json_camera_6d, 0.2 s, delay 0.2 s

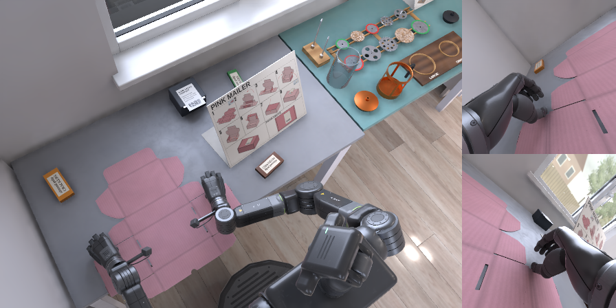R -90 116 1505, -14 -6 99, -29 -95 -10, 24, tips 12 25 124, 21 64 125, 4 65 125, -12 65 122, -28 67 110. L -437 314 1391, -32 10 94, 61 78 13, 22, tips 14 -27 125, 21 -64 125, 4 -64 125, -12 -65 122, -28 -67 109. Base. Camera 1428, 5 -44 -89
{"right": {"position": [-0.090, 0.116, 1.505], "rotation": [-0.947, 0.301, -0.116, -0.289, -0.952, -0.103], "gripper": 0.024, "thumb": [0.012, 0.025, 0.124], "index": [0.021, 0.064, 0.125], "middle": [0.004, 0.065, 0.125], "ring": [-0.012, 0.065, 0.122], "little": [-0.028, 0.067, 0.110]}, "left": {"position": [-0.437, 0.314, 1.391], "rotation": [0.726, -0.616, 0.306, 0.611, 0.782, 0.126], "gripper": 0.022, "thumb": [0.014, -0.027, 0.125], "index": [0.021, -0.064, 0.125], "middle": [0.004, -0.064, 0.125], "ring": [-0.012, -0.065, 0.122], "little": [-0.028, -0.067, 0.109]}, "base": [0.000, 0.000, 0.000]}

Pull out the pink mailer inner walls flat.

{"right": {"position": [-0.088, 0.118, 1.511], "rotation": [-0.947, 0.302, -0.110, -0.291, -0.951, -0.101], "gripper": 0.027, "thumb": [0.017, 0.022, 0.126], "index": [0.021, 0.064, 0.126], "middle": [0.004, 0.064, 0.126], "ring": [-0.012, 0.065, 0.122], "little": [-0.028, 0.068, 0.109]}, "left": {"position": [-0.437, 0.316, 1.393], "rotation": [0.725, -0.616, 0.307, 0.611, 0.782, 0.126], "gripper": 0.023, "thumb": [0.015, -0.027, 0.125], "index": [0.021, -0.064, 0.125], "middle": [0.004, -0.064, 0.125], "ring": [-0.012, -0.065, 0.122], "little": [-0.028, -0.067, 0.109]}, "base": [0.000, 0.000, 0.000]}
